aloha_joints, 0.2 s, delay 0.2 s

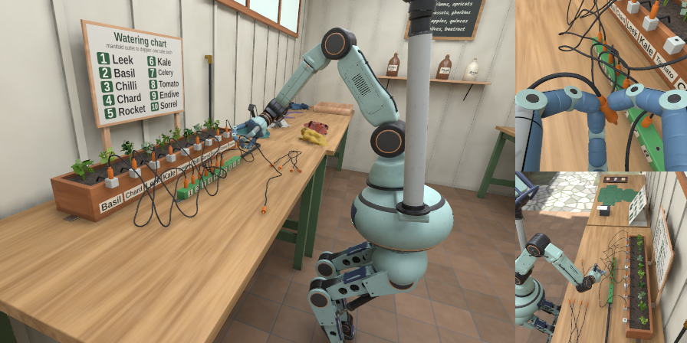R joints 11 21 112 81 66 -19, 493 124 142, 29 85 -44, 74 -49 -45, 6, tips 0 -10 131, 12 9 133, -9 0 131. Torso joints 186. Base. Camera 59 1074 418, 32 -88 -35, -93 -36 6
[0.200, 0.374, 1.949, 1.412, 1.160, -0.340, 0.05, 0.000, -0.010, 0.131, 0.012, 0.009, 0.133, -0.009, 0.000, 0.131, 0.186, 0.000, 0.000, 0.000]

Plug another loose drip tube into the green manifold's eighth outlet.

[0.275, 0.610, 1.888, 1.771, 1.323, -0.174, 0.00, 0.000, -0.003, 0.127, -0.002, -0.001, 0.123, 0.003, -0.002, 0.123, 0.186, 0.000, 0.000, 0.000]
